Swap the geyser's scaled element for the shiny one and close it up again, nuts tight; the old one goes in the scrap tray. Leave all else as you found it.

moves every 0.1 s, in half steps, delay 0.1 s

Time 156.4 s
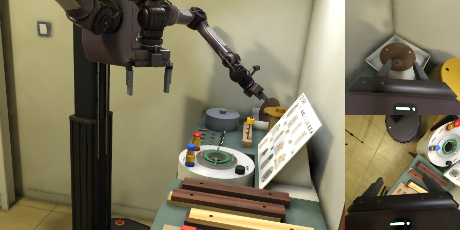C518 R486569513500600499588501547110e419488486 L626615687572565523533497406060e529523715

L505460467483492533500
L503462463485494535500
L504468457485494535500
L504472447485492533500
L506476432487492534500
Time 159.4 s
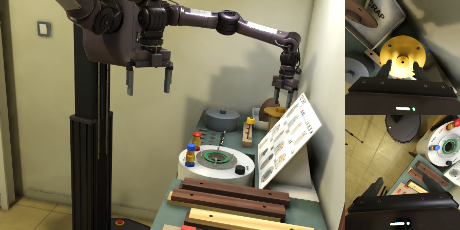C518 R486569513500600499588501547110e418488486 L631611642500600500554500416060e561522657

L494520501e499518480
L494514501e499514482
L496506501e499510482
L494502501e500506486
L492500501
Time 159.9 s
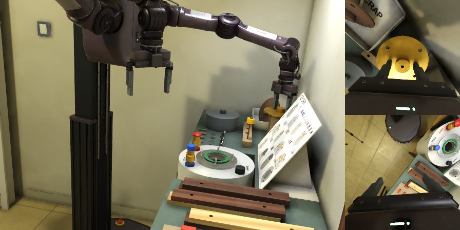C518 R486569513500600499588501547110e418488486 L632616641500600500554500416060e560526654

hold
hold
L494498501500500500460
L494498501500500500460
L494498501500500500460
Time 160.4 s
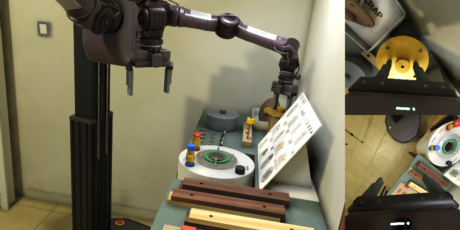C518 R486569513500600499588501547110e418488486 L632616641500600500554500416060e560526654

hold
L492498503500500500460
L492498501500500500460
hold
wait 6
L490496501
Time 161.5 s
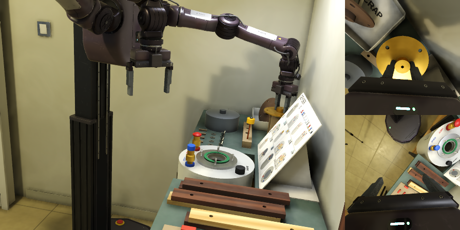C518 R486569513500600499588501547110e418488486 L632616642500600500554500416040e560526653

hold
hold
L492490501
L492482501
L492470501
